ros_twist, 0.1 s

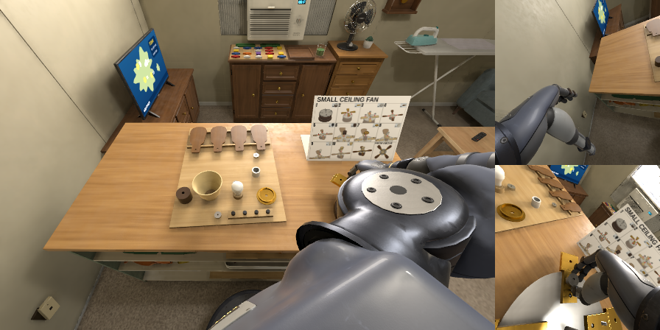R 152 -602 138, 0 -1 -100, 96 -27 1, 13, tips 11 33 123, 24 65 125, 5 57 123, -10 43 56, -22 42 51. L 379 329 433, 0 0 -100, -100 0 0, 96, tips 15 12 123, 21 -106 124, 4 -106 125, -13 -107 122, -28 -104 102. Base. Head -40 50. Camera 108 -52 715, 49 -41 -77, -64 -77 0

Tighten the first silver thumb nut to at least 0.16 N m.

right_twist: {linear: {x: 0.000, y: 0.000, z: 0.000}, angular: {x: 0.00, y: 0.00, z: 0.00}}
right_gripper: {position: 0.012}
right_thumb: {thumb_x: -0.031, thumb_y: -0.061, thumb_z: 0.011}
right_index: {index_x: 0.010, index_y: 0.051, index_z: 0.011}
right_middle: {middle_x: 0.000, middle_y: 0.021, middle_z: 0.000}
right_ring: {ring_x: 0.000, ring_y: 0.000, ring_z: 0.000}
right_little: {little_x: 0.000, little_y: 0.000, little_z: 0.000}
left_twist: {linear: {x: 0.000, y: 0.000, z: 0.000}, angular: {x: 0.00, y: 0.00, z: 0.00}}
left_gripper: {position: 0.096}
left_thumb: {thumb_x: 0.000, thumb_y: 0.000, thumb_z: 0.000}
left_index: {index_x: 0.000, index_y: 0.000, index_z: 0.000}
left_middle: {middle_x: 0.000, middle_y: 0.000, middle_z: 0.000}
left_ring: {ring_x: 0.000, ring_y: 0.000, ring_z: 0.000}
left_little: {little_x: 0.000, little_y: 0.000, little_z: 0.000}
cmd_vel: {linear: {x: 0.000, y: 0.000}, angular: {z: 0.00}}
head: {pan: 0.00, tilt: 0.00}
